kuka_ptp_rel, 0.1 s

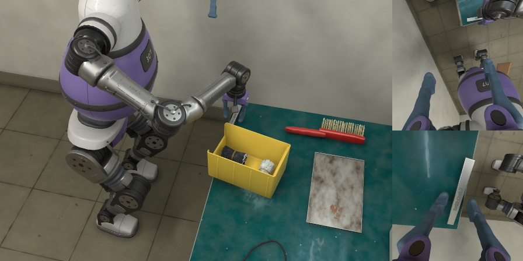R joints 64 16 -78 81 -114 90 -21, 505 -57 26, -2 1 -100, -99 12 2, 40. L joints 118 31 -86 104 -62 101 -103, 395 111 382, 0 0 -100, 0 -100 0, 100. Torso joints 194. Camera 716 -1419 1423, -17 66 -73, 97 24 -1

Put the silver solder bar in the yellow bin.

R: PTP_REL {A1 -0.21, A2 -0.07, A3 -0.15, A4 -0.24, A5 -0.17, A6 -0.31, A7 -0.09}
